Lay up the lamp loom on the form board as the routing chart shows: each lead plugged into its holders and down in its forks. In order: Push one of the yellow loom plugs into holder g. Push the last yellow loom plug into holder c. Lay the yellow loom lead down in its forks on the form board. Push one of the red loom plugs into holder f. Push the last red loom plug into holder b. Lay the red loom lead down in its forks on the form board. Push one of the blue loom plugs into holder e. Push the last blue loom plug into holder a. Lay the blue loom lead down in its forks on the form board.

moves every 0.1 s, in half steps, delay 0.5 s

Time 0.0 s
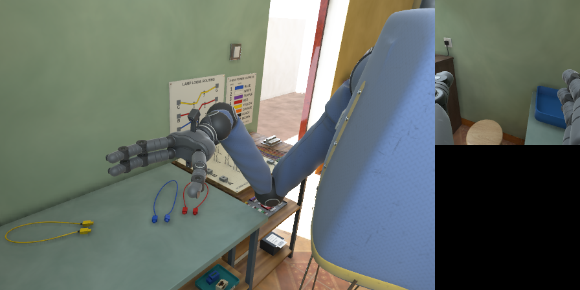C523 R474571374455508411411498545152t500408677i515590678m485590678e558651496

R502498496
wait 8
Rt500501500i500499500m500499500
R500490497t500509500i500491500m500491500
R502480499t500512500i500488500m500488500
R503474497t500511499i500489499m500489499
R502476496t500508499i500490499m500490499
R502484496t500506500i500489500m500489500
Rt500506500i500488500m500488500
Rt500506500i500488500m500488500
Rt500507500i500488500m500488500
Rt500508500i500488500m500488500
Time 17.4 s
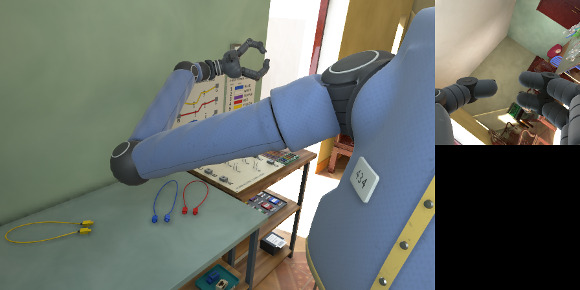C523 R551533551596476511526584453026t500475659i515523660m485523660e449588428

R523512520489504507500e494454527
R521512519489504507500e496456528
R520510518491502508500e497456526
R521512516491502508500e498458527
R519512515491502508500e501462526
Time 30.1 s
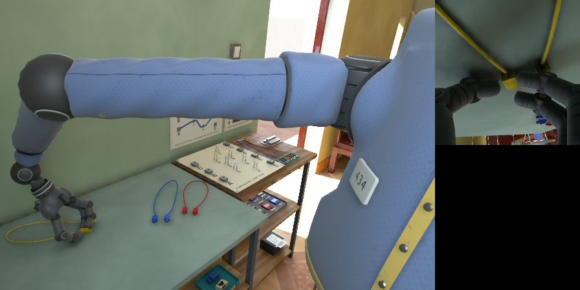C523 R398670449551586507518482597017t500480659i515519660m485519660e431532385

Rt500502499i500497499m500499499
Rt500506497i500495498m500499498
Rt500508496i500493497m500498497
Rt500508496i500492497m500497498
Rm500497499
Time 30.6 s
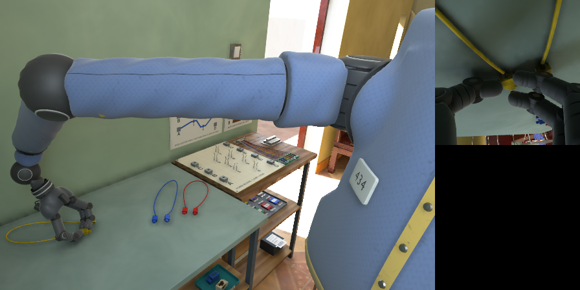C523 R398670449551586506518482597010t500481659i515516661m485510661e431532385

hold
Ri500491496
hold
R503496499
R503482499
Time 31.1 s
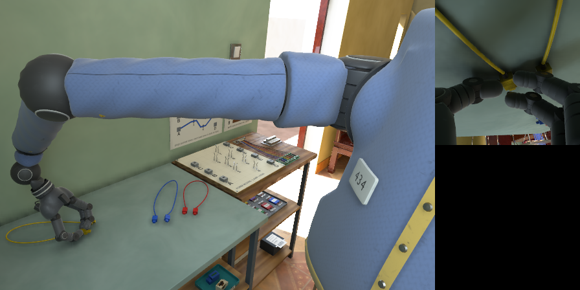C523 R398670449551586506518482597007t500482659i515516660m485507658e431532385

R503464502501498503500t500506497m500501500
R513444510503494506500t500503498i500493497m500502501
R527432518504492509500i500494497m500503501
R545428530506488517500i500493497m500502501
R560436544511484525500t500504498m500500501
R570444551515480527500e520490396
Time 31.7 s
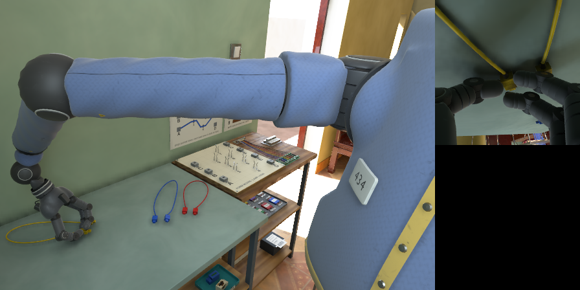C523 R398669449551586506518482597005t500483659i515517661m485505657e431531385

R576452560515478527500i500493497m500499500e519504414
R580464569516480525500t500505497i500492496m500499499e514516435
R583476573517480523500t500506497m500499499e510526458
R582480574516482521500t500507497i500491496m500498499
R584490575515482518500
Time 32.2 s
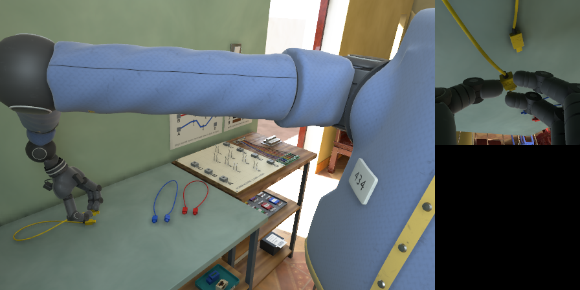C523 R406653457538591515511480597007t500483659i515516661m485508658e433523362

R584496578516482516500t500508496i500490495m500498499
R582494579514484515500i500489495e489534531
R582496579513488510500t500507497i500490495m500499500e487532548
R578496581512490502500t500507496i500489495e487536559
R573500586510492494500e486542568
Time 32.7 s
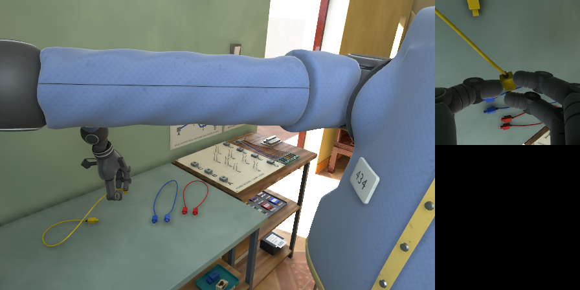C523 R428644478510594533498467595005t500483659i515516661m485506658e437526348

R568500587507494488500t500506496e488542578
R565500588504496481500t500507496e488538581
R564504590502498476500e491540587
R563502591502500473500e495538589
R562500593500502472500
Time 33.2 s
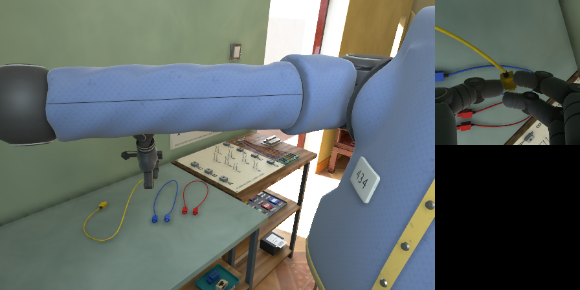C523 R447643498497590543490457590004t500484659i515516661m485504657e434533357

R560500592499504469500
R557502593498504467500
R555500594495504465500
R556500595493506464500e517540611
R556500596496504468500t500506496i500491495e522538611
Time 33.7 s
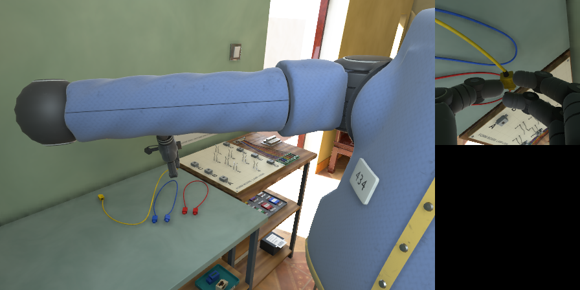C523 R467645525515588545478458588004t500484659i515516661m485504657e432544385

R553502593498502471500t500507496i500490495
R551502589501496478500t500506496
R550502586504492484500t500505497i500491496m500501501
R550504586508488491500t500506496i500491495
R550506586509486492500t500507496i500490495m500500499e532550557
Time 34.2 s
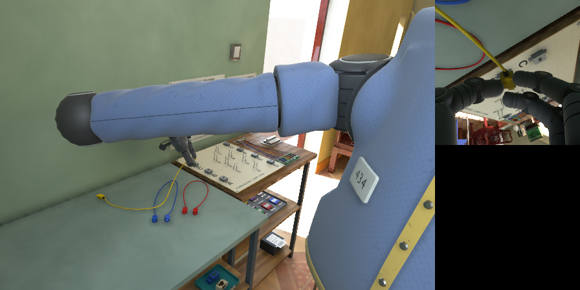C523 R483646551544581540471471591004t500483660i515515661m485504657e435555412

R550506586509486492500m500499499
R547506582508486493500
R542504568508488493500
R529500551507490495500
R514498524
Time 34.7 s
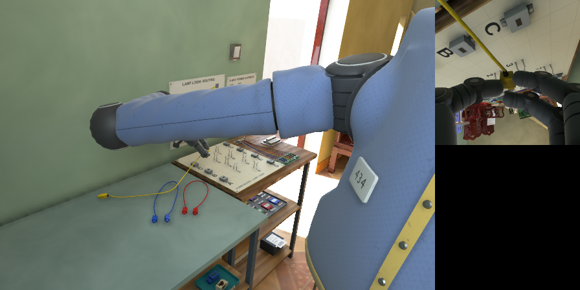C523 R495647574555572543463475589004t500483660i515515661m485505658e441566427

R506496506m500501500
R503496499502498501500t500506497i500491496m500501501
Rt500503498i500493497m500503502
hold
Ri500493496
